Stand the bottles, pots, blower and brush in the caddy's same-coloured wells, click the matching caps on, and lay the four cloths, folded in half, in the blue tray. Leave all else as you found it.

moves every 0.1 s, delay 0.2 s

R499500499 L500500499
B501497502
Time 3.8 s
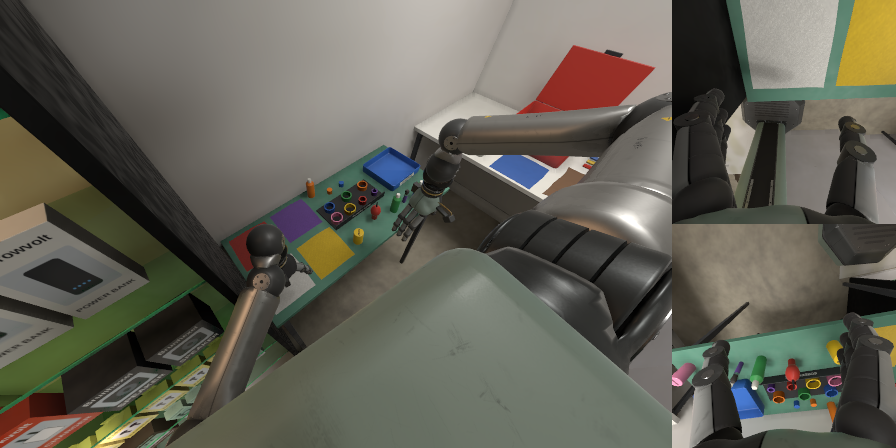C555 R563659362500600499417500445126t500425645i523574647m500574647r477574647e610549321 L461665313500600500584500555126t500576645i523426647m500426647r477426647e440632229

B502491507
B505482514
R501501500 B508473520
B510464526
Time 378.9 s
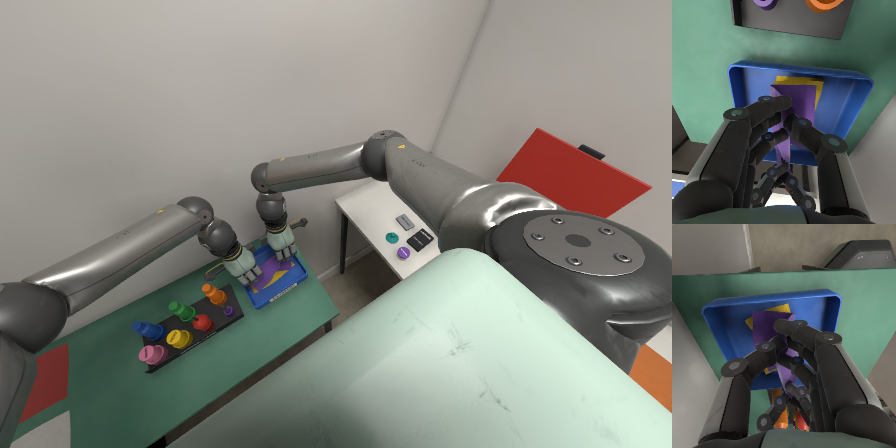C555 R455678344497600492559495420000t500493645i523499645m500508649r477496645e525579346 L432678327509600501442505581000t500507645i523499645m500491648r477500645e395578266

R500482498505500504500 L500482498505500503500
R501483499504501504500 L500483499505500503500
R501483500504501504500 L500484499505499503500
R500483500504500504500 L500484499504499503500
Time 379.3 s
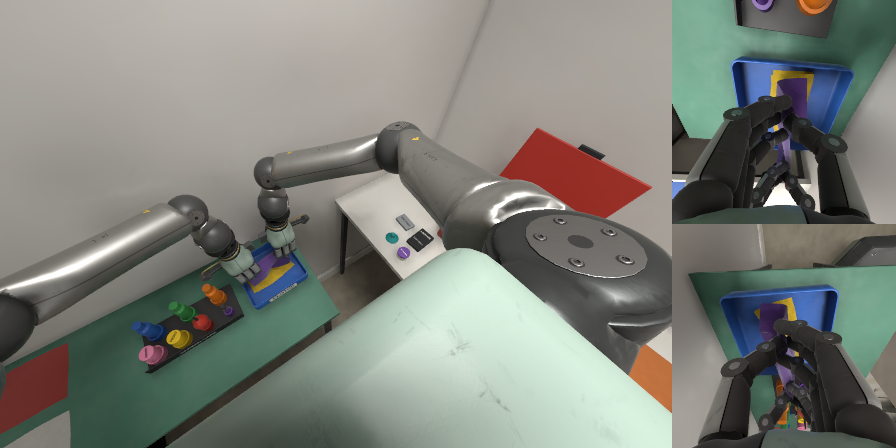C555 R455671344491600498559504419000t500493645i523499645m500508649r477496645e531576348 L432671327505600508441496581000t500507645i523499645m500491648r477500645e390575263

R500484499504500503500 L500484499504500503500
R500485499504501503500 L500484499504500502500
R500484499503501503500e505491503 L499484499504499502500
R500484499503500503500 L500485499504500503500
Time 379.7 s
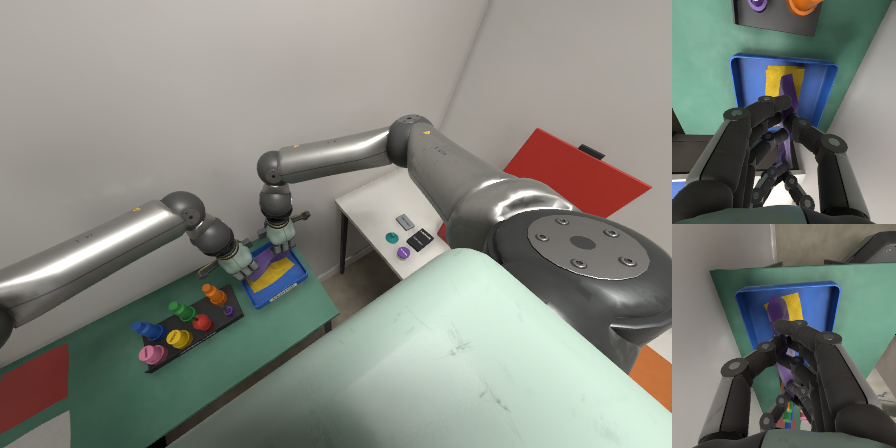C555 R455664344485599505557513419000t500493645i523499645m500508649r477496645e535573350 L432664327500599516441487580000t500507645i523499645m500491648r477500645e387572262

R500485499504500503500 L500485499504500503500
R501486499504500503500 L500485499504499502500
R501487500503500502500 L500487499503499502500e496488500
R500490499502501502500 L500491499502500501500e499489502
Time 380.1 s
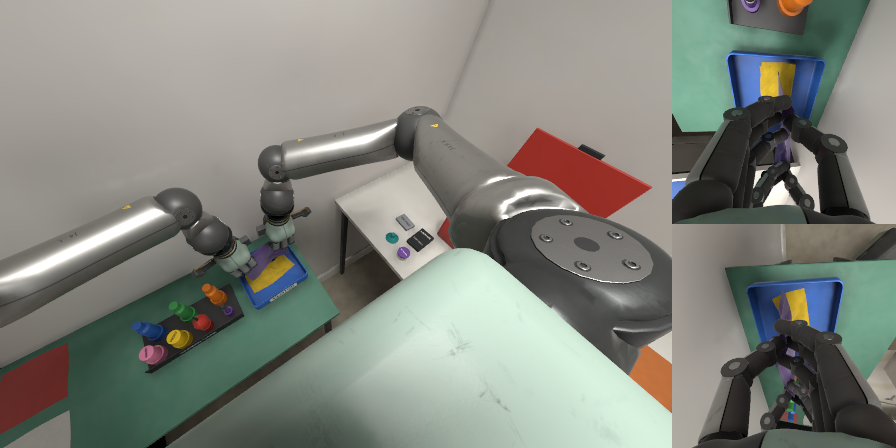C555 R455657344480597511556520420000t500493645i523499645m500508649r477496645e538570351 L432657328496597522441480578000t500507645i523499645m500491648r477500645e385569261

L500495499501500501500e500493502
hold
hold
R500499499
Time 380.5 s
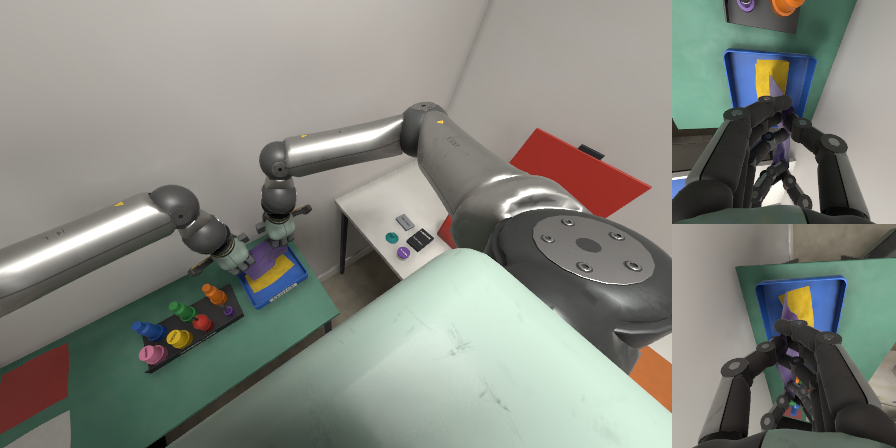C555 R455653345478596514555524420000t500493645i523499645m500508649r477496645e540568352 L431653328494597525441476577000t500507645i523499645m500491648r477500645e384565261

L500499499
hold
L500499500
hold
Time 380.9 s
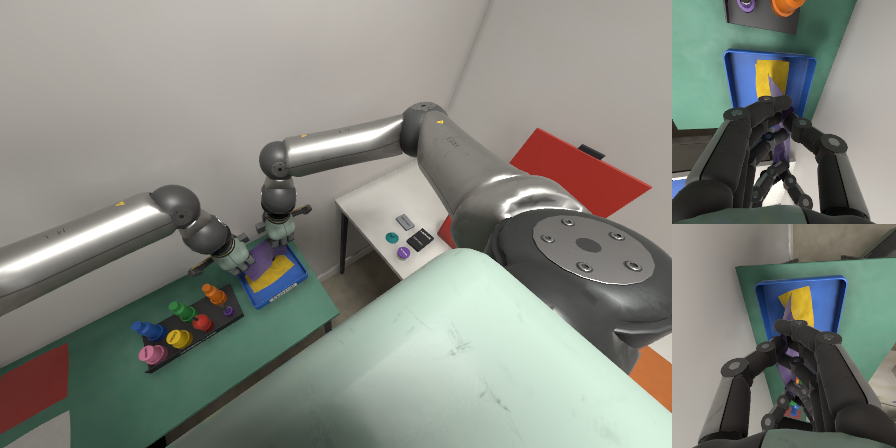C555 R455653345478596514555524420000t500493645i523499645m500508649r477496645e540568352 L431653328494597525441476577000t500507645i523499645m500491648r477500645e385565261

L500500500
hold
hold
hold
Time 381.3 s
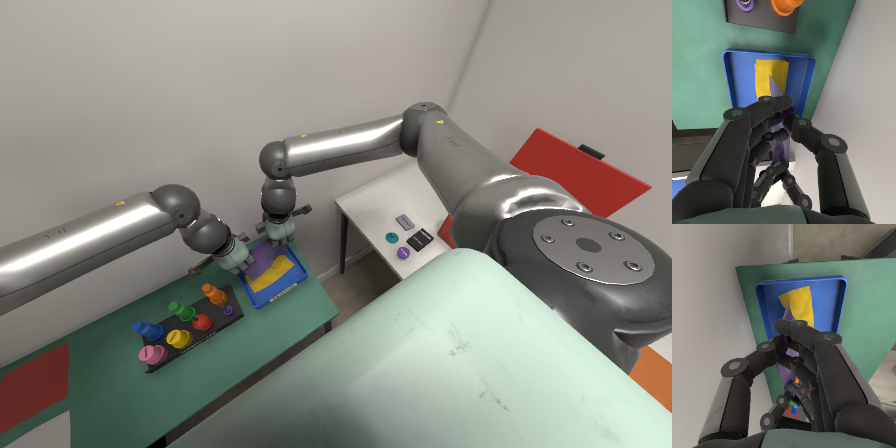C555 R455653345478596514555524420000t500493645i523499645m500508649r477496645e540568352 L431653328494597525441476577000t500507645i523499645m500491648r477500645e385565261

hold
hold
hold
hold
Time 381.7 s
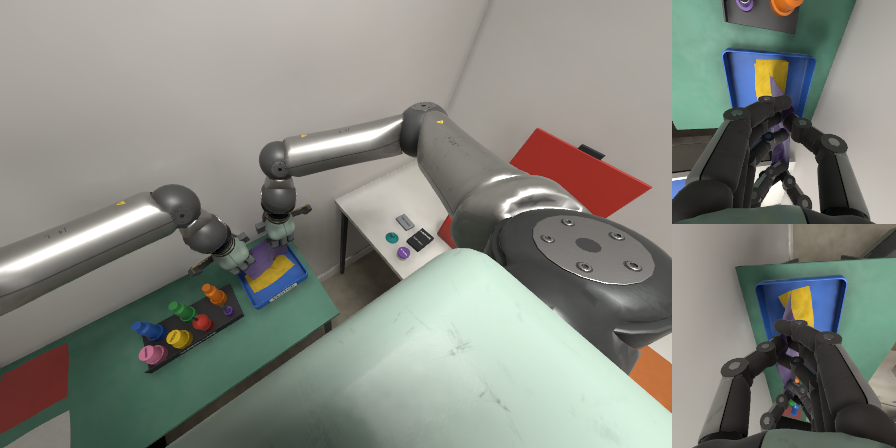C555 R455653345478596514555524420000t500493645i523499645m500508649r477496645e540568352 L431654328494597525441476577000t500507645i523499645m500491648r477500645e385565261

hold
R499500499501500500500 L501500499
R498502499 L501502500501500501500
R498503499502500500500 L501503501501500502500
R498503499 L501502501
R499501499 L500501500500500501500
L500500499
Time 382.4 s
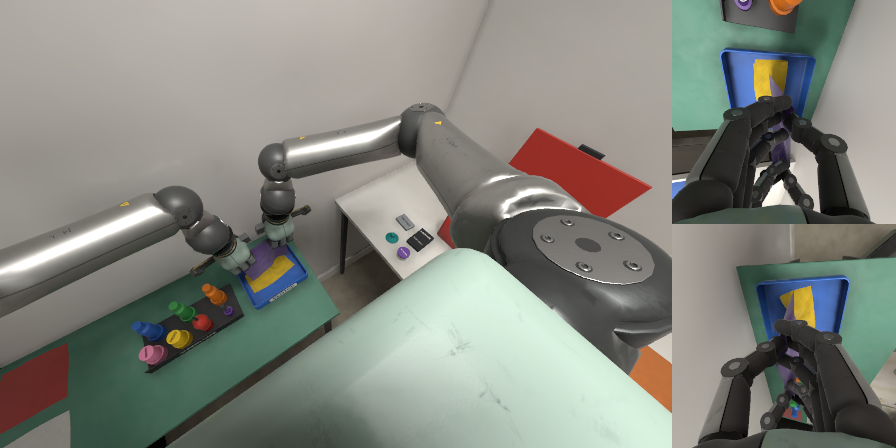C555 R454654345478596515555526420000t500493645i523499645m500508649r477496645e539569351 L432654329493596526441475577000t500507645i523499645m500491648r477500645e386565262

hold
hold
hold
hold
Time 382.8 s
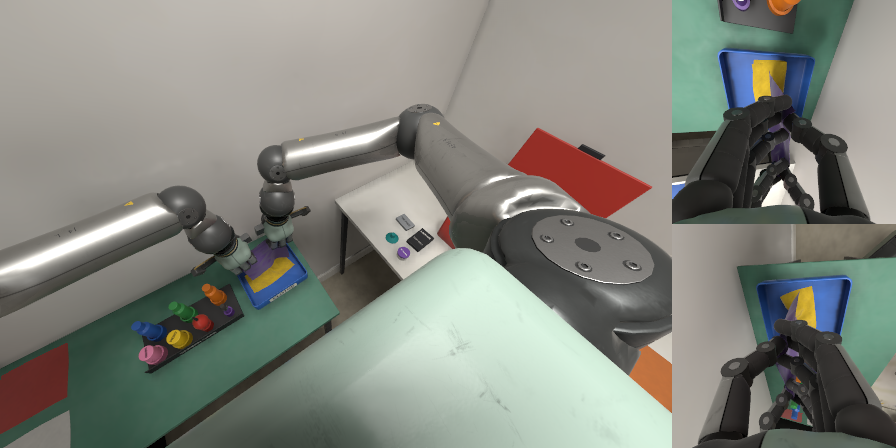C555 R453655345478596516555526420000t500493645i523499645m500508649r477496645e539569351 L432655329492596526441474577000t500507645i523499645m500491648r477500645e386565263

hold
hold
hold
hold
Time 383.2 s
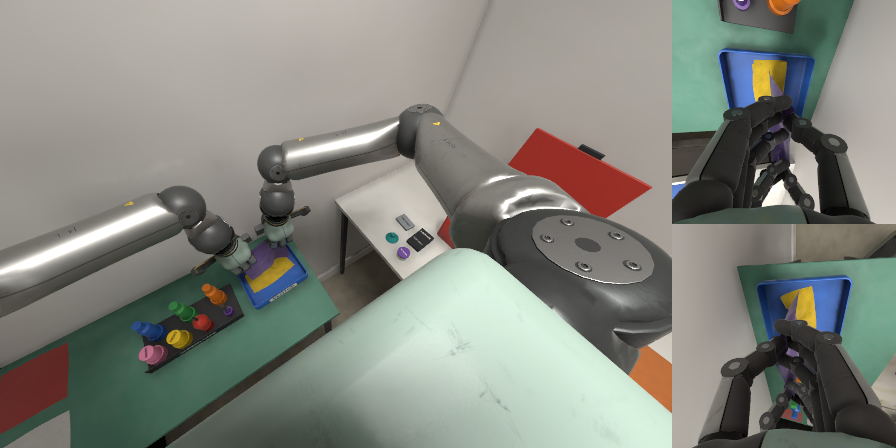C555 R453655345478596516555526420000t500493645i523499645m500508649r477496645e539569351 L432655329492596526441474577000t500507645i523499645m500491648r477500645e386565263

hold
R501503498501500499500 L501503498
R501506498 L501506497
R502508497 L502508496500500501500
R502508497 L502508497
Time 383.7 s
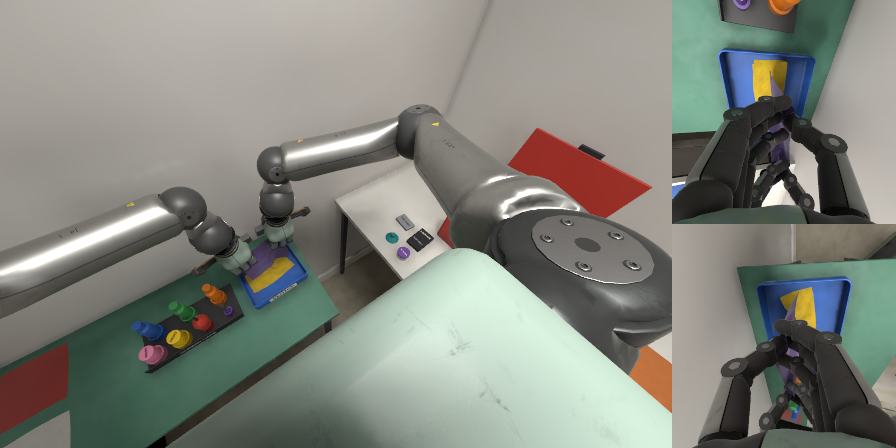C555 R454656345478596517555526421000t500493645i523499645m500508649r477496645e538569351 L432656329492596526441474577000t500507645i523499645m500491648r477500645e386566263

R502508498501500499500 L501508498499500501500
R500508500 L499508499
R497508503 L497508502
R495507505 L495507505
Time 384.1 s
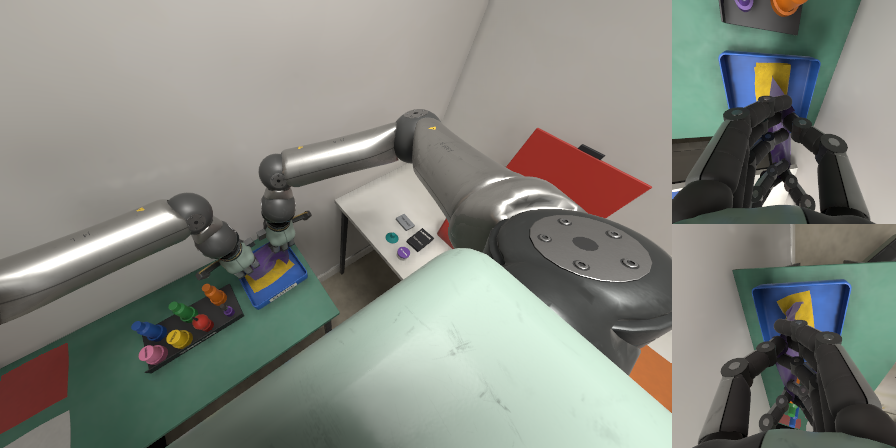C555 R454660345479596517555526421000t500493645i523499645m500508649r477496645e538571351 L432660328491596525442474577000t500507645i523499645m500491648r477500645e387568263

R494506507 L494506507
R494505508 L493506508
R494505508 L494505508
R494505508 L494505508
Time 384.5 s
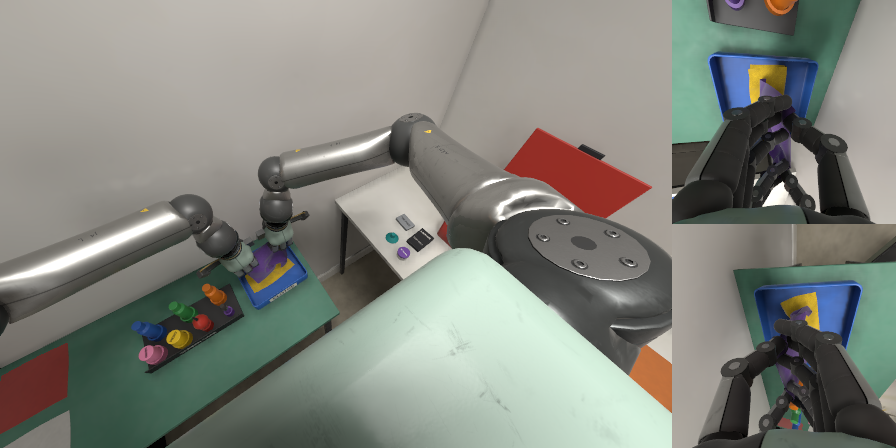C555 R452663347479596517555526421000t500493645i523499645m500508649r477496645e536573350 L430663331490596525442474577000t500507645i523499645m500491648r477500645e388569264

R494505508 L493505508
R494505507 L493505507
R494506507 L494505507
R494506508 L494506507501500501500
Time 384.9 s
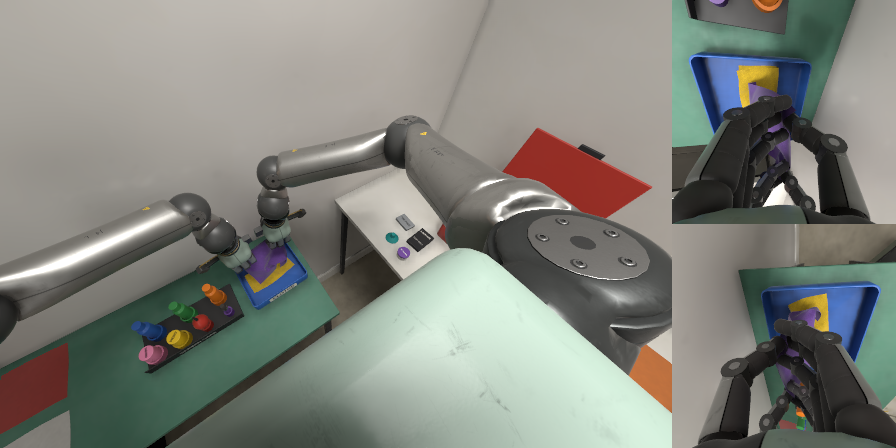C555 R449666352480596517555526421000t500493645i523499645m500508649r477496645e534574349 L427666335491596525442475577000t500507645i523499645m500491648r477500645e389570264

R494506508501500501500 L494506508
R494506507 L494507508
R494506507 L494507507501500500500
R494506507 L495507506
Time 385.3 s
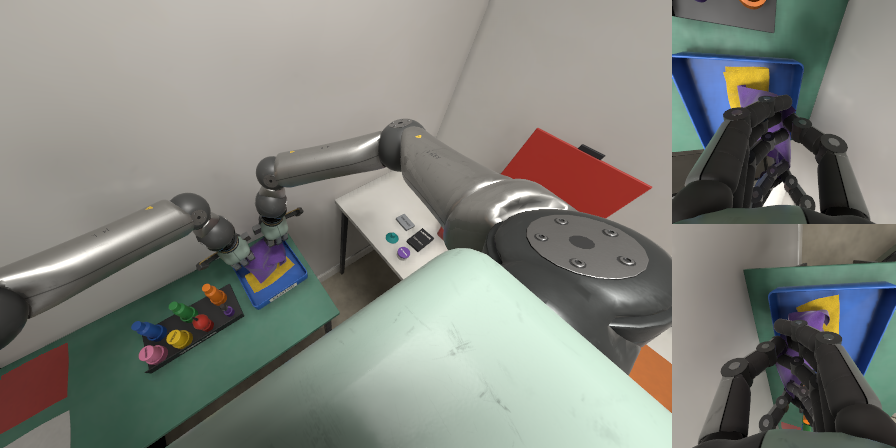C555 R447669355479596518555527421000t500493645i523499645m500508649r477496645e532575349 L424669339490596525442474577000t500507645i523499645m500491648r477500645e391572265

R494507507501500501500 L494507506
R494507507 L494506507501500501500
R495506507 L494506507
R495506507501500500500 L494507507
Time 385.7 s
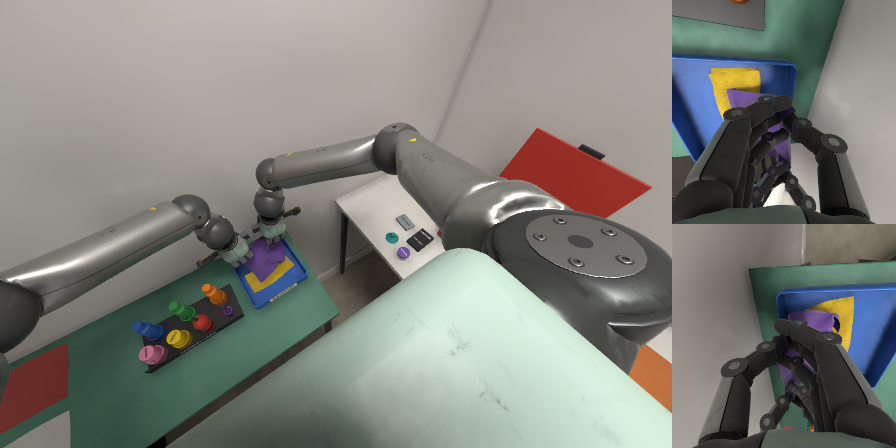C555 R444672359478596518555528421000t500493645i523499645m500508649r477496645e530577348 L422672343490596526442473577000t500507645i523499645m500491648r477500645e393573266

R495507507 L495506507501500500500
R494507507501500501500 L494506507
R494506507 L494507507
R495506507 L495507507501500501500
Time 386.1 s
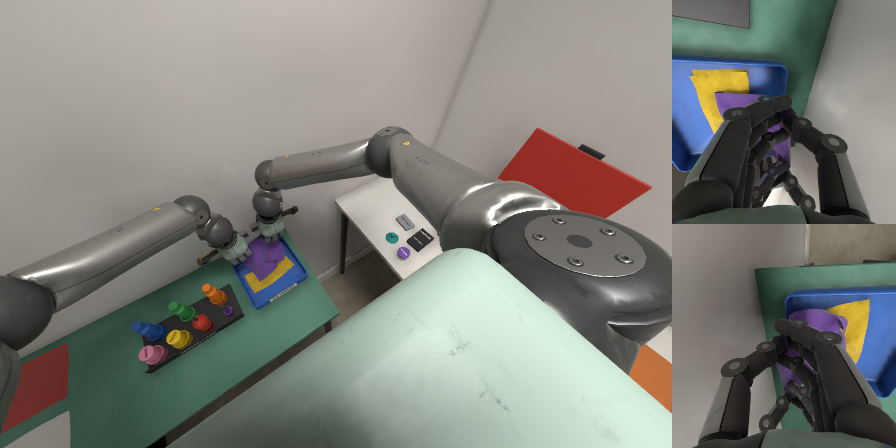C555 R441676363478596519555528421000t500493645i523499645m500508649r477496645e527578347 L419676346489596527442472577000t500507645i523499645m500491648r477500645e395575267

R496505505 L496505505
R497503504501500500500 L496503503
L498501501
hold
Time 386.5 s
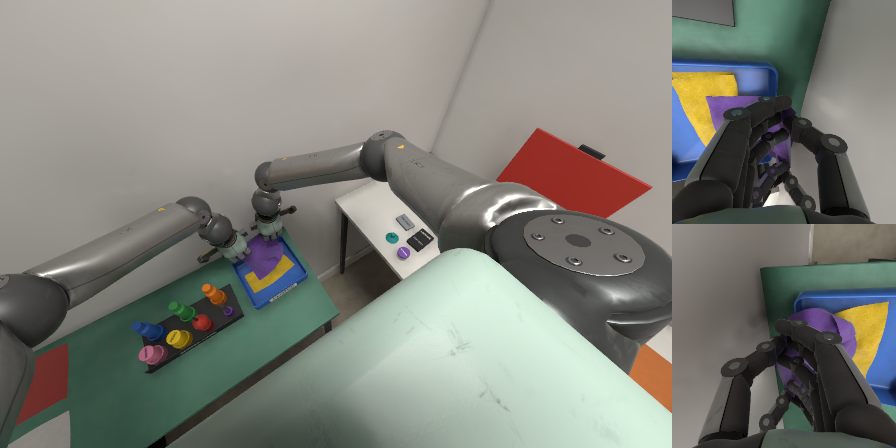C555 R439679366478595519555529422000t500493645i523499645m500508649r477496645e524579346 L417679349488595527442471576000t500507645i523499645m500491648r477500645e397576268

R500499499
hold
hold
hold
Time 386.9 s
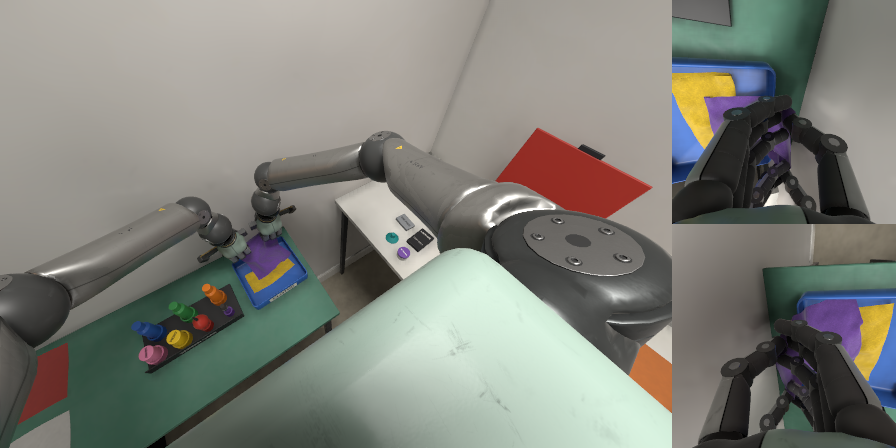C555 R439679366478595520555529422000t500493645i523499645m500508649r477496645e523579345 L416679350488595528442471576000t500507645i523499645m500491648r477500645e398577269

R501495497 L501495498
R502491496 L502491496
R504487495 L503487495
R505484494499500500500 L503484494
R504483493 L503483493499500499500
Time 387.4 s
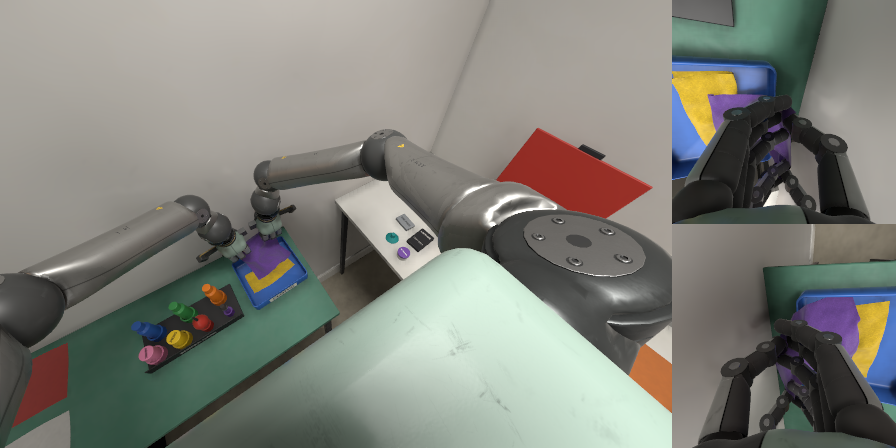C555 R439677366477595520555530422000t500493645i523499645m500508649r477496645e524579346 L417677349488595528442471576000t500507645i523499645m500491648r477500645e397576268

R504483493499500499500 L504483493
R504483493 L504483493
R505484492 L505484492
R506485490 L506484491
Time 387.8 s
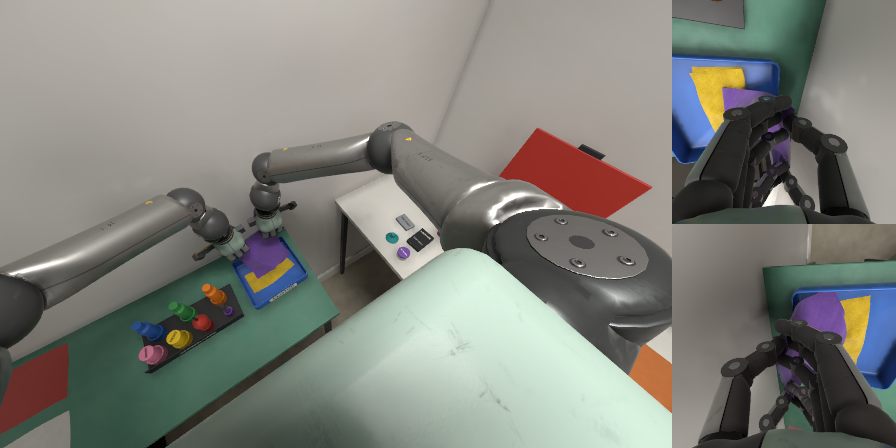C555 R441670363478596519555528421000t500493645i523499645m500508649r477496645e527576348 L418670347489596527442472577000t500507645i523499645m500491648r477500645e394572267

R507484490499500499500 L506484490499500499500
R508484489 L507485488
R508486488 L508486487
R508487487499500499500e504492503 L509487486499500500500
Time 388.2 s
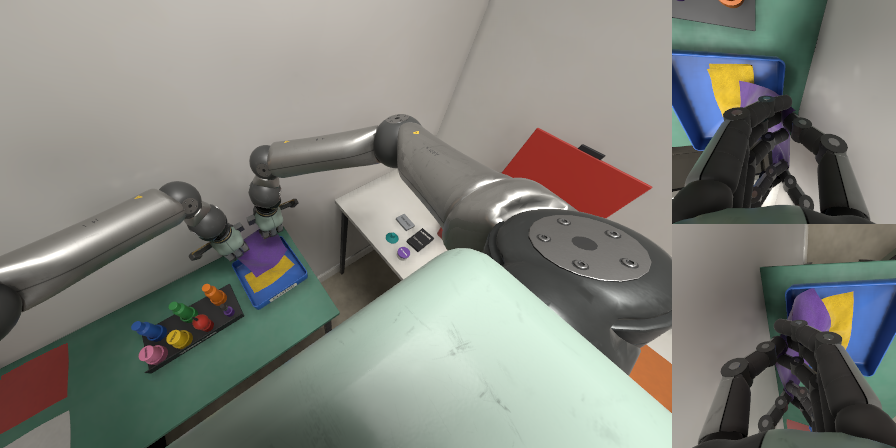C555 R444663359479596518555527421000t500493645i523499645m500508649r477496645e529573349 L421663343490596526442473577000t500507645i523499645m500491648r477500645e391569266

R509487486 L509487486e498493500
R510488485499500499500 L509488486499500499500e497493499
R510488485 L509488485499500499500e497493499
R510490485499500499500 L509490484498500499500e497497498
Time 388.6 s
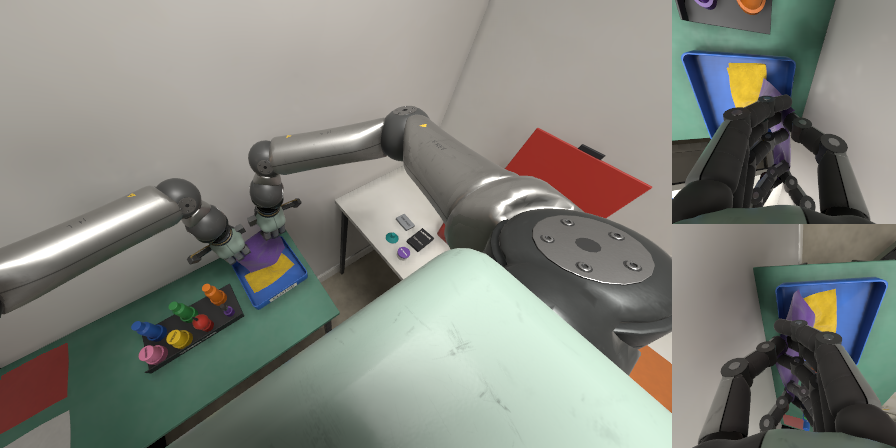C555 R447658354479596517555526421000t500493645i523499645m500508649r477496645e532570350 L425658338490596526442474577000t500507645i523499645m500491648r477500645e389567264

R509491485 L509491485e498497499
R509494486499500499500e502493502 L509494486e499492501
R509495487e501488502 L509495487e499488502
R509496486499500499500e501491502 L510496486499500499500e500491501
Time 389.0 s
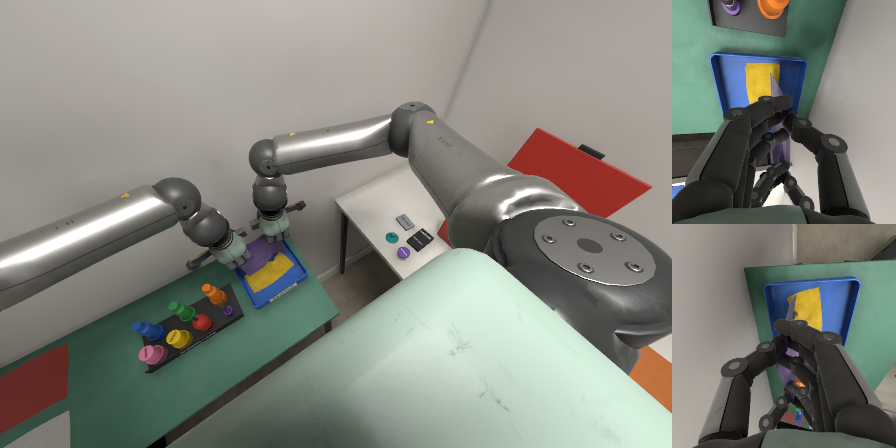C555 R451654348480597516555525420000t500493645i523499645m500508649r477496645e535568351 L429654331491597524442476577000t500507645i523499645m500491648r477500645e387564263

R509498486e502497501 L509497486e499496500
R509498486499499499500e503499501 L509498486499500499500e500494501
R508498486e501495501 L508498487e502490503
R509499486499500499500e500490501 L509499486e501493503
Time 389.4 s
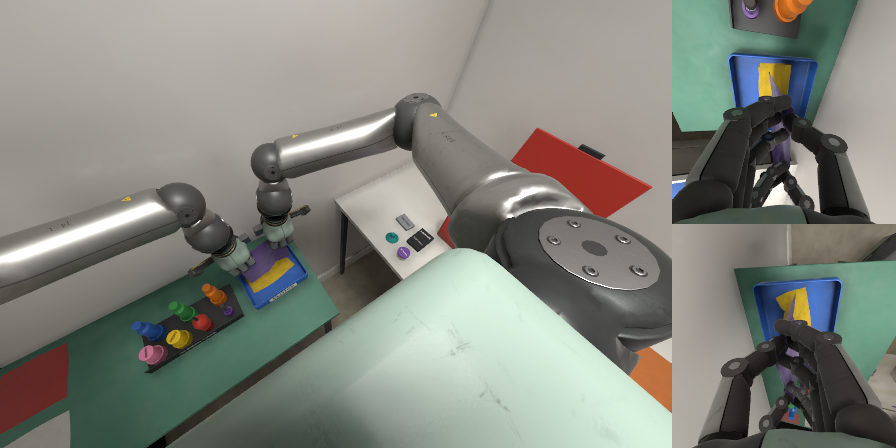C555 R455653343481597515556523420000t500493645i523499645m500508649r477496645e536564352 L432653326492597523441477578000t500507645i523499645m500491648r477500645e386560264

R509499487e500493501 L509499486499501500500
R508499487499500500500e503497501 L508499487499501499500
R508499487e502500500 L508499487499500499500
R507499489 L507499489e502497502
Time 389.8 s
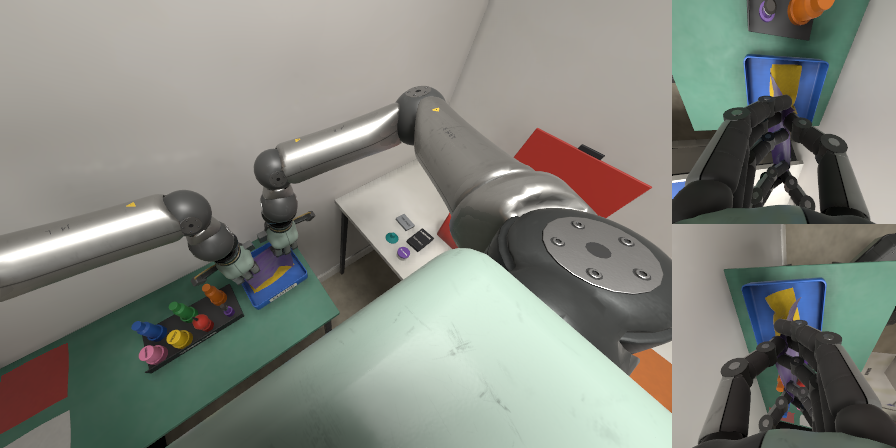C555 R459653337482597514556522420000t500493645i523499645m500508649r477496645e537562353 L436653320493597522442478578000t500507645i523499645m500491648r477500645e386558264

R505499492500500499500 L505498492e503493503
R503499495 L503499496
L501500497
hold
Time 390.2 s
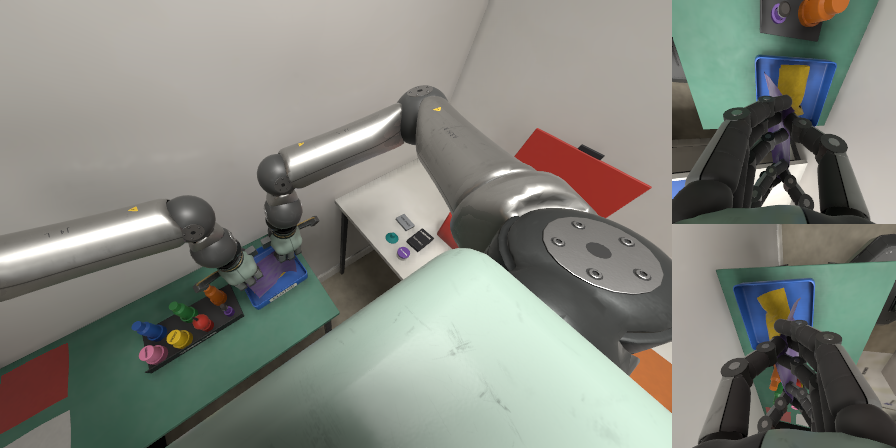C555 R461653333483598513556521420000t500493645i523499645m500508649r477496645e537562353 L439652317493597521441479578000t500507645i523499645m500491648r477500645e386556265

hold
hold
hold
hold
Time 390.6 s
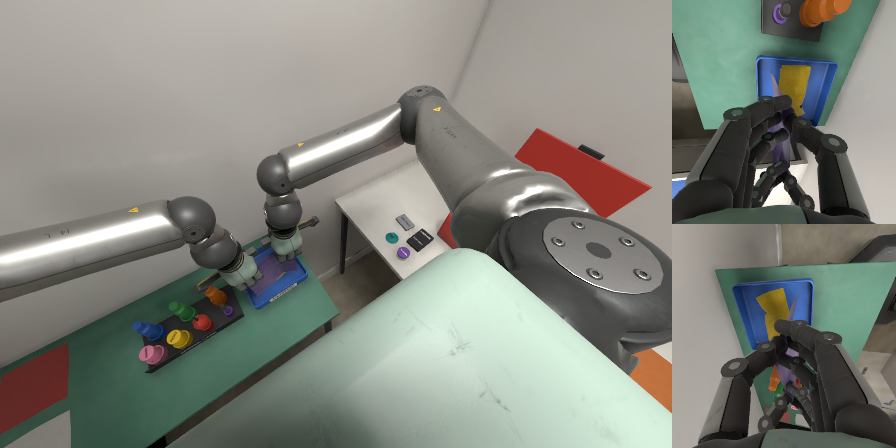C555 R462653333483598513557521420000t500493645i523499645m500508649r477496645e537562353 L439653317493598521441479578000t500507645i523499645m500491648r477500645e386556265

hold
hold
hold
hold
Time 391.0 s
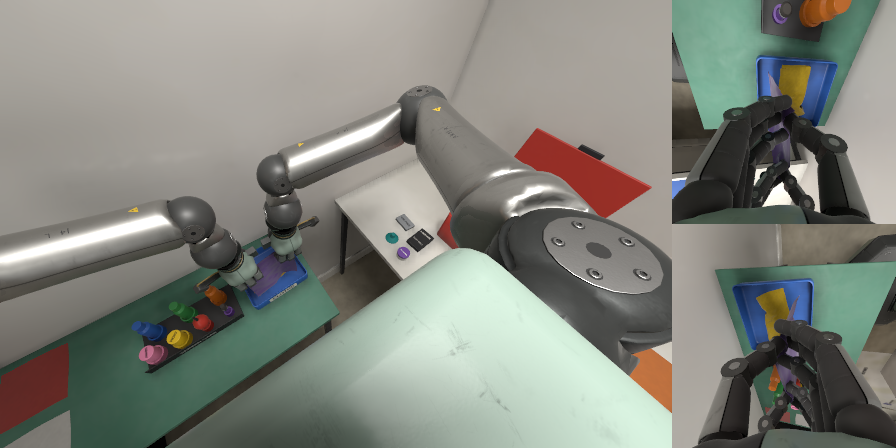C555 R461653333483598513557521420000t500493645i523499645m500508649r477496645e537562353 L439653317493598521441479578000t500507645i523499645m500491648r477500645e386556265

hold
hold
R499502501 L499502501
R497504504501500501500 L497504503
R496506505 L496506505501500501500
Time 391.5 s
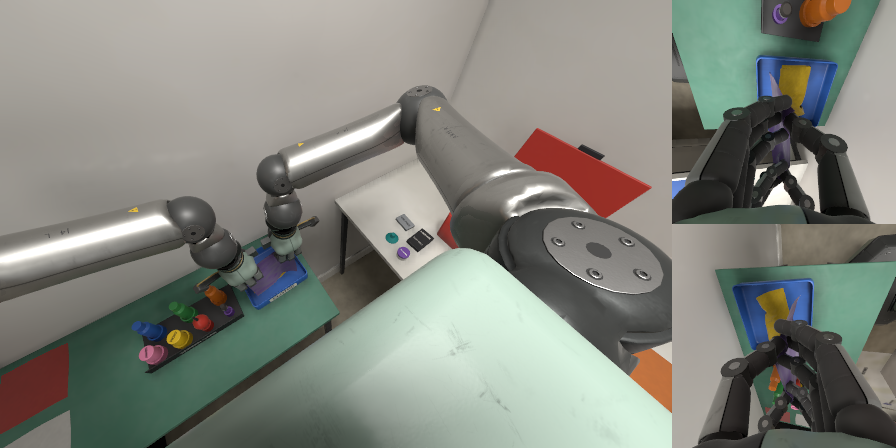C555 R461653333483598513557521420000t500493645i523499645m500508649r477496645e537562353 L439653317493598521441479578000t500507645i523499645m500491648r477500645e386556265

R497506505 L496506505
R497506505501500501500 L497506505
R496506504 L497505505501500500500
R496506505501500501500 L496505505502500501500
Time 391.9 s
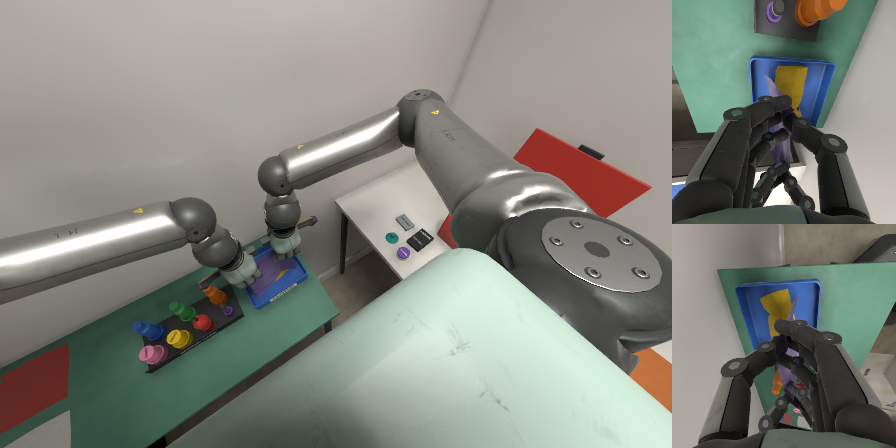C555 R460655336482597514556522420000t500493645i523499645m500508649r477496645e537563352 L437655319493597522442478578000t500507645i523499645m500491648r477500645e387558265

R496505505 L496506505
R496504505501500501500 L496505505
R495504506 L495504506
R495504507501500500500 L495504506501500501500
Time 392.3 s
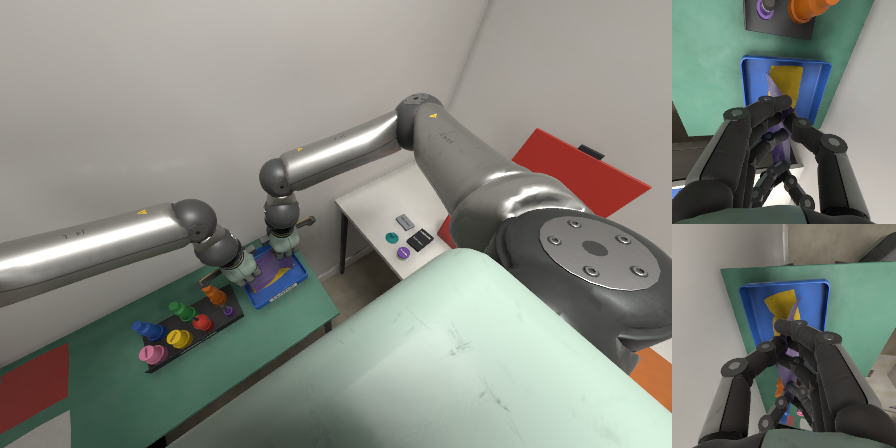C555 R458658339480597515556524421000t500493645i523499645m500508649r477496645e537565352 L435658322492597523442476578000t500507645i523499645m500491648r477500645e387559265

R494503507 L495503507
R494502507 L494502507
R494501507501501501500 L493502508
R494502508 L493502507
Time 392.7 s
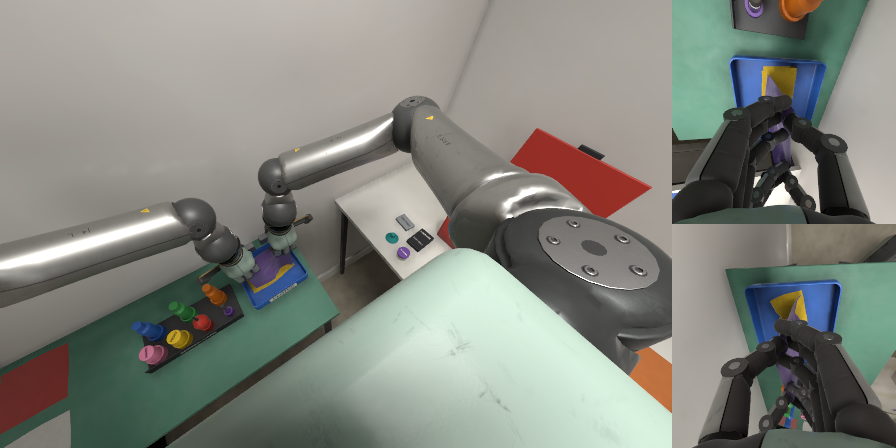C555 R455660342480597516556524421000t500493645i523499645m500508649r477496645e536566352 L433660325491597524442475578000t500507645i523499645m500491648r477500645e388560265

R494502508 L494501507501500500500
R494502507 L494502508
R494502507 L494502508
R494502508 L494502507
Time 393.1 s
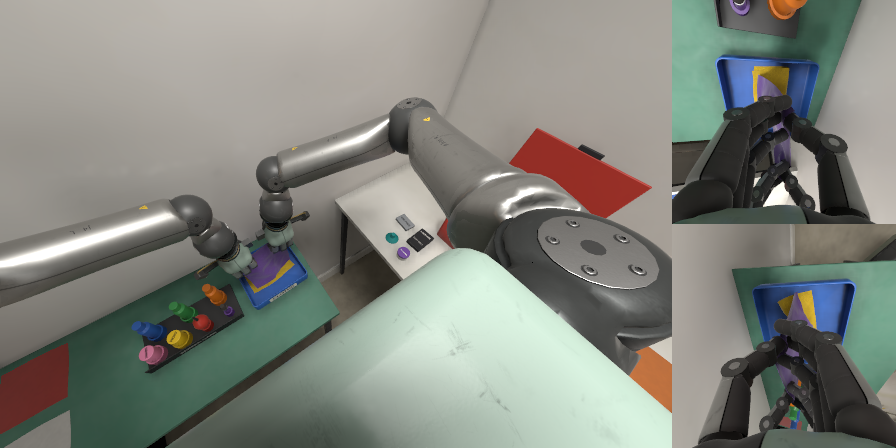C555 R453661345480597517555525421000t500493645i523499645m500508649r477496645e534566351 L430661329491597524442475578000t500507645i523499645m500491648r477500645e388561265

R494502508501500501500 L494503507501499501500
R494503508 L494504507
R494504508 L494504508
R494504508501500500500 L494504508
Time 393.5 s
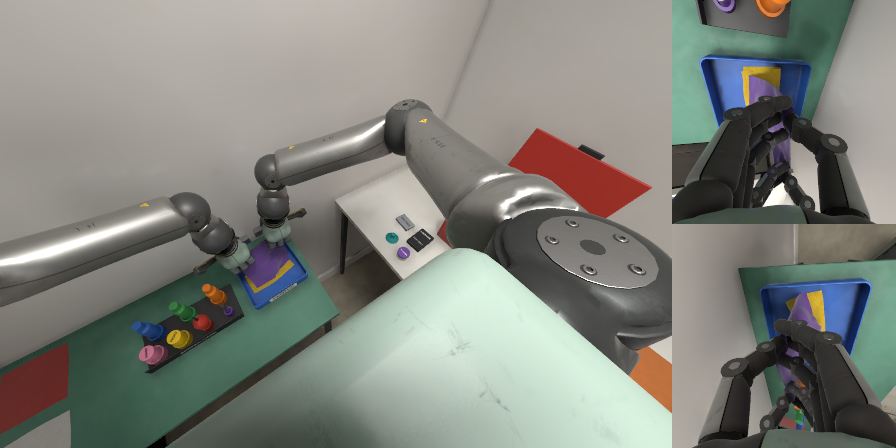C555 R450663350479596517555526421000t500493645i523499645m500508649r477496645e533567351 L427663333490596525442474577000t500507645i523499645m500491648r477500645e389562266

R494505507 L494505507501501500500
R494505507 L494505507
R495505507 L494506507
R495506507501500501500 L495506507501500501500
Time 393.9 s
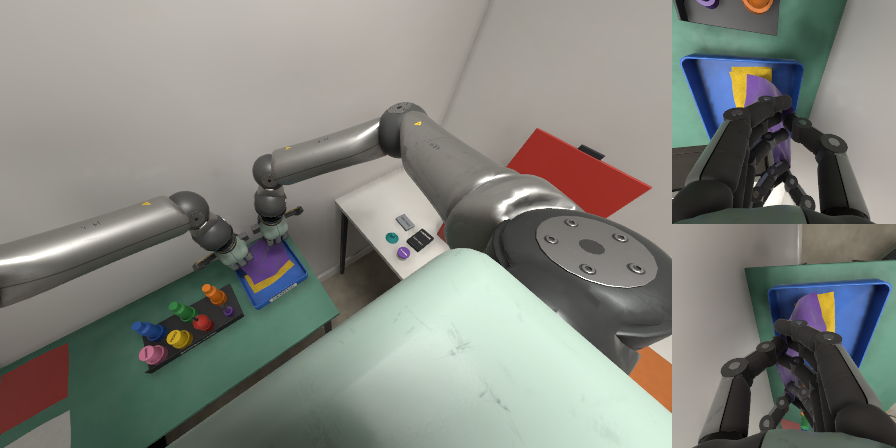C555 R447665354479596518555527421000t500493645i523499645m500508649r477496645e531568350 L425665337490596526442474577000t500507645i523499645m500491648r477500645e390563267

R495506507 L495506507
R495506507 L495506507
R495506507 L495506507
R495507506 L495507506
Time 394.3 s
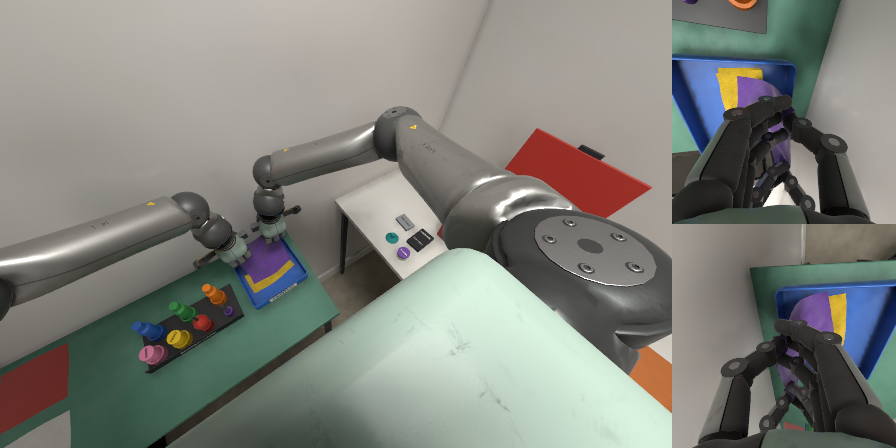C555 R445668357478596518555528421000t500493645i523499645m500508649r477496645e529570350 L422668341489596526442473577000t500507645i523499645m500491648r477500645e391565267

R495507506501500501500 L495507506
R495507506 L495507505501499501500
R496508506 L495507506
R496508506 L496508506501500500500
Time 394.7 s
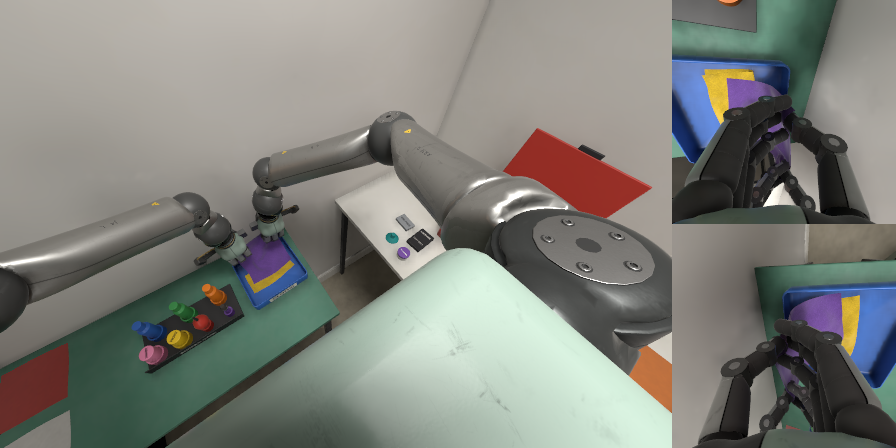C555 R443672361478596519555528421000t500493645i523499645m500508649r477496645e527571349 L420672344489596526442472577000t500507645i523499645m500491648r477500645e393567269

R496508506 L496508505
R495507505501500500500 L495508505
R495507505 L495507506
R497506505 L496506504
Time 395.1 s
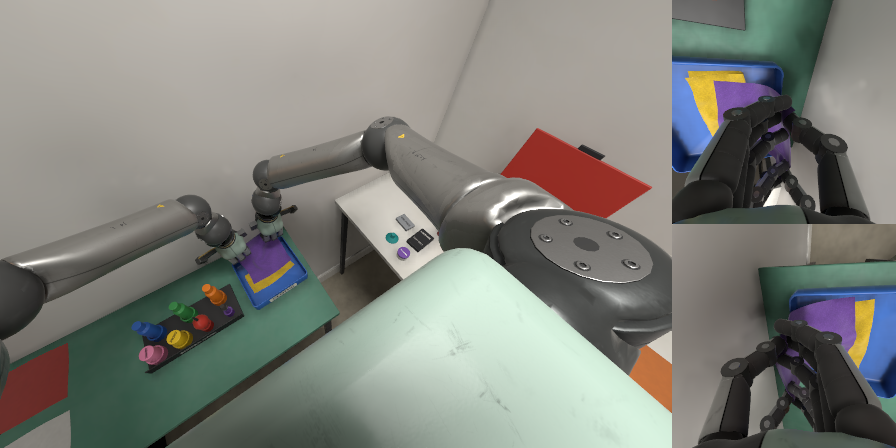C555 R440676364478596519555529421000t500493645i523499645m500508649r477496645e524573348 L418676347489596527442472576000t500507645i523499645m500491648r477500645e395569269

R498505503 L498505503501500501500
R499502501 L499503501
hold
hold
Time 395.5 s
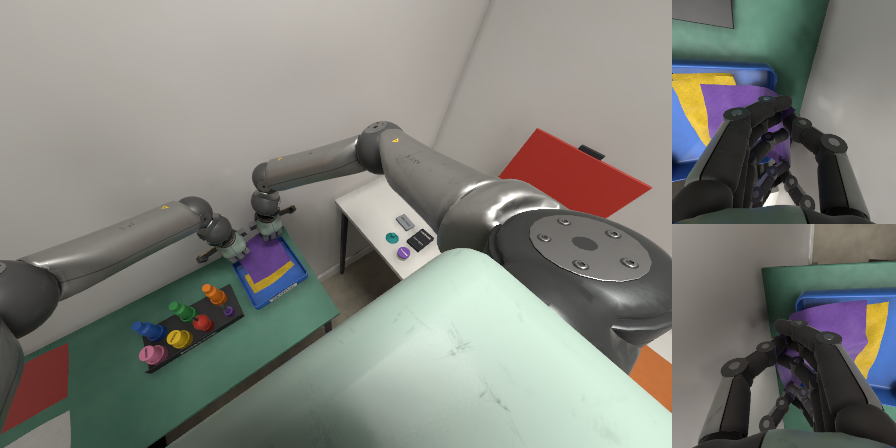C555 R439679366478596520555529422000t500493645i523499645m500508649r477496645e522575346 L416679349488595528442471576000t500507645i523499645m500491648r477500645e398571270

hold
R502500496 L502499496
R505501493 L505500493
R507502491 L507502491
R507502490 L508502490
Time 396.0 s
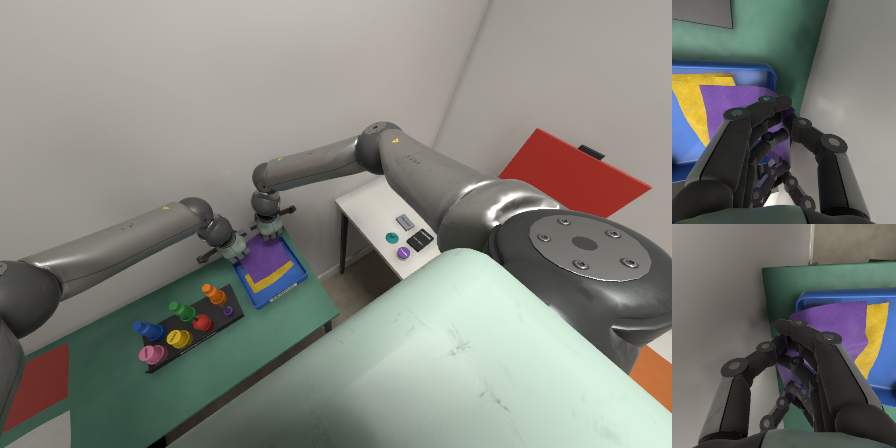C555 R439679365478595520555529422000t500493645i523499645m500508649r477496645e522575346 L416679349488595528442471576000t500507645i523499645m500491648r477500645e398571270

R507502490 L507502490e500500500
R507502491 L506502490
R506504491 L506503491
R506505491 L506505491
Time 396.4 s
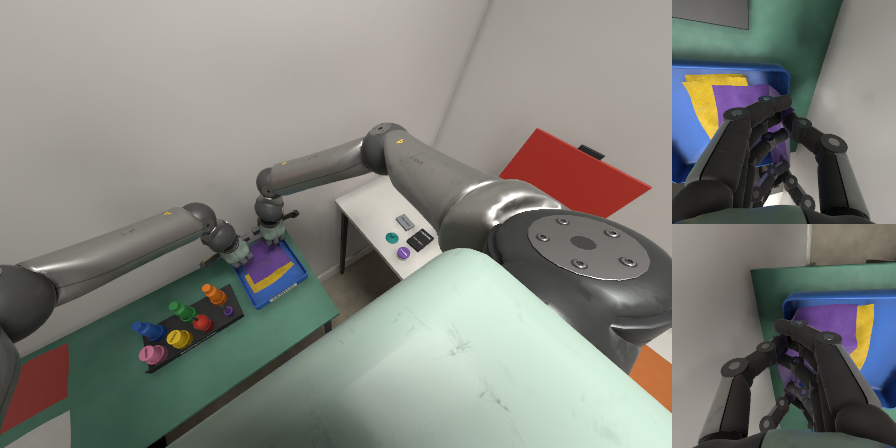C555 R442680362478595520555529422000t500493645i523499645m500508649r477496645e524576347 L419680345488595528442470576000t500507645i523499645m500491648r477500645e396572269

R506505492 L506505491500499500500
R506505492500499500500 L506505491
R506505492 L506506491
R506505492 L506506491
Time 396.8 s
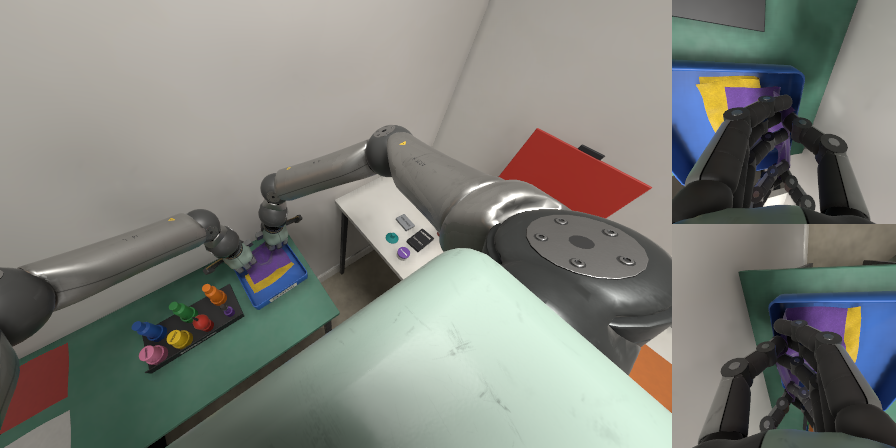C555 R444682359478595520555529422000t500493645i523499645m500508649r477496645e527577347 L422682342488595528442471576000t500507645i523499645m500491648r477500645e396573269

R505506493 L506506492
R505506493 L505506493500499500500
R504506494 L504505494
R503505495500499500500 L503505495
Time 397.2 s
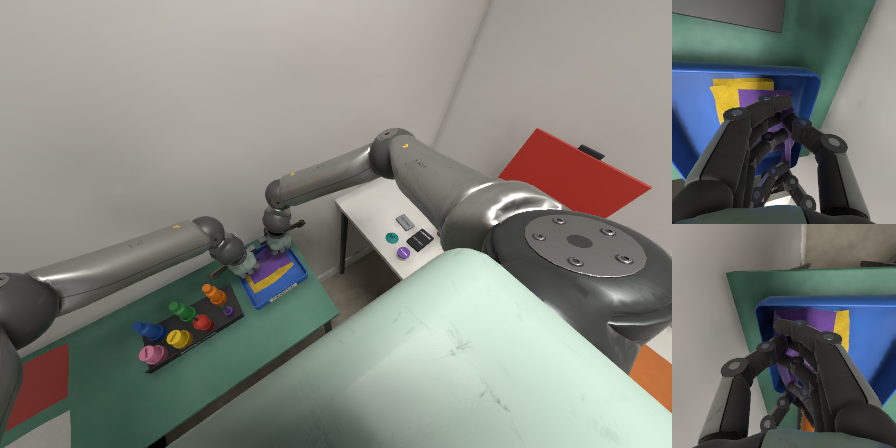C555 R447685356477595520556529422000t500493645i523499645m500508649r477496645e528579347 L424685339488595528442471576000t500507645i523499645m500491648r477500645e396575268

R503505496 L503505495
R504505496 L504505495
R504505495 L504505495
R503504495 L503504494
